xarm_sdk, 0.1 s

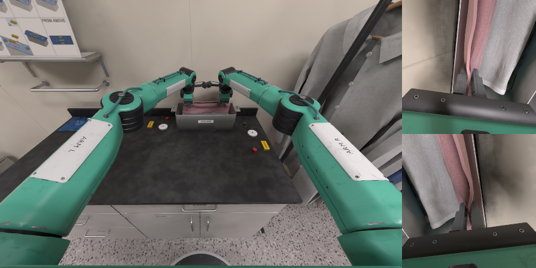R 890 -129 120, 36 0 -93, 93 0 36, 9. L 884 70 119, 35 0 -94, -94 1 -35, 9. Base. Head 0 41. Camera 142 0 537, 75 0 -66, 0 -100 0
right.set_servo_cartesian([889.9, -129.4, 119.8, 159.2, 0.1, 89.7])
right.set_gripper_position(69)
left.set_servo_cartesian([884.4, 70.3, 118.6, -159.7, 0.3, -90.3])
left.set_gripper_position(71)
base.move(0.0, 0.0, 0.0)
head.move(0.1, 41.3)

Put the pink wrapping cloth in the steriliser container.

right.set_servo_cartesian([883.0, -129.5, 110.6, 161.8, 0.1, 89.7])
right.set_gripper_position(42)
left.set_servo_cartesian([876.8, 70.6, 108.4, -161.8, 0.3, -90.3])
left.set_gripper_position(41)
